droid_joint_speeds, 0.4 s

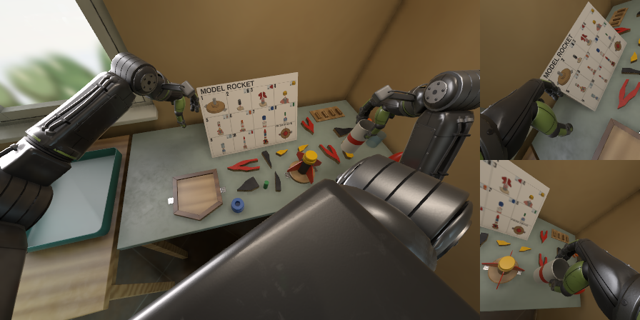R joints -18 34 79 131 48 -114 5, 183 -560 288, -1 0 -100, 77 -64 -1, 41, tips 15 17 124, 24 73 125, 6 74 125, -10 43 56, -22 42 51. L joints 80 1 -75 70 65 -65 17, 537 -150 275, -1 0 -100, -62 78 1, 62, tips 15 -8 125, 24 -85 126, 7 -85 126, -10 -40 66, -22 -39 60. Torso joints 478. Base. Camera 81 -43 674, 46 -31 -83, -56 -83 0

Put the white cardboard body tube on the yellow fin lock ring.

[-0.55, 0.18, -0.40, 0.19, 0.50, 0.63, 0.28, 0.72, 0.000, 0.000, 0.000, 0.000, 0.000, 0.000, 0.000, 0.000, 0.000, 0.000, 0.000, 0.000, 0.000, 0.000, 0.000, 0.00, 0.00, 0.00, 0.00, 0.00, 0.00, 0.00, 0.35, 0.000, 0.000, 0.000, 0.000, 0.000, 0.000, 0.000, 0.000, 0.000, 0.000, 0.000, 0.000, 0.000, 0.000, 0.000, 0.000, 0.000, 0.000, 0.000]
